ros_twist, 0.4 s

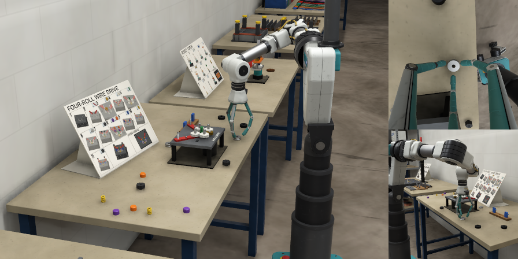R 308 -369 29, 0 0 -100, -63 77 0, 44, tips 0 -28 200, 25 14 199, -25 14 200. Base. Camera 264 1995 927, 9 -93 -35, -100 -10 -1

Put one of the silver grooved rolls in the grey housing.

twist: {linear: {x: -0.001, y: -0.001, z: -0.007}, angular: {x: 0.00, y: 0.00, z: 0.00}}
gripper: {position: 0.044}
thumb: {thumb_x: 0.000, thumb_y: 0.000, thumb_z: 0.000}
index: {index_x: 0.000, index_y: 0.000, index_z: 0.000}
middle: {middle_x: 0.000, middle_y: 0.000, middle_z: 0.000}
cmd_vel: {linear: {x: 0.000, y: 0.000}, angular: {z: 0.000}}
